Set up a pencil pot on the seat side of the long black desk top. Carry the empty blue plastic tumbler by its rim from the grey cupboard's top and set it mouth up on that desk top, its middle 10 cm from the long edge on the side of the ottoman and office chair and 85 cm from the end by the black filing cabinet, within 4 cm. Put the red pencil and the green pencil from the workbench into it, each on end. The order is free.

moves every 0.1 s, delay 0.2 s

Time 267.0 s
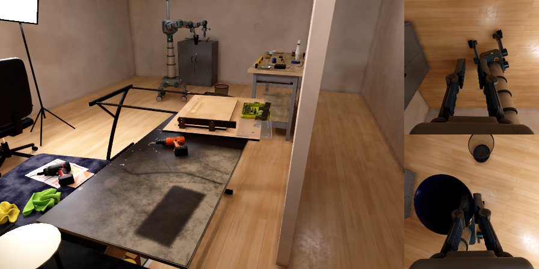C525 R476610999542590509497511401006e416556999 L511615999496600502461500408021e456577999

B521459498
B520461498
B518465498
B516467498
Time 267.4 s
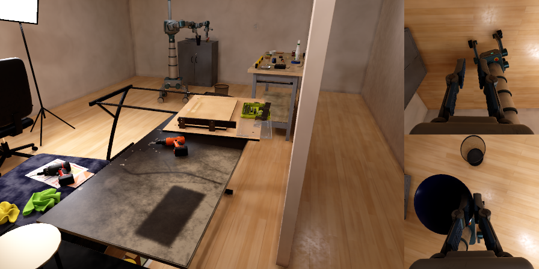C525 R484610999542590508496511401006e424556999 L520615999496600502460500408021e465577999

B515471499
B513475499
B511479499
B509481499
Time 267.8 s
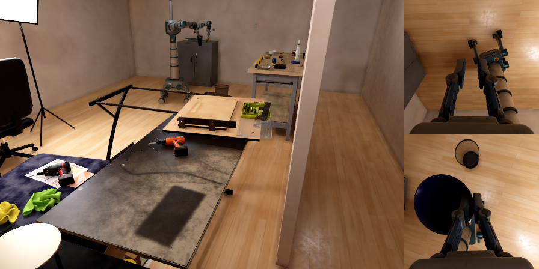C525 R490610999542590508495511401006e429556999 L526615999496600502460500408021e472577999

B507485499
B506489499
B504493500
B502496500
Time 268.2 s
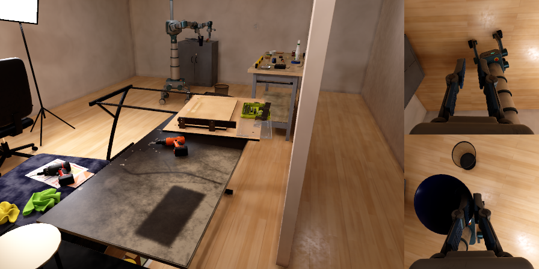C525 R492610999542590508495511401006e432556999 L529615999496600502460500409021e474577999

B501498500
B503498499
B505495499
B508492499
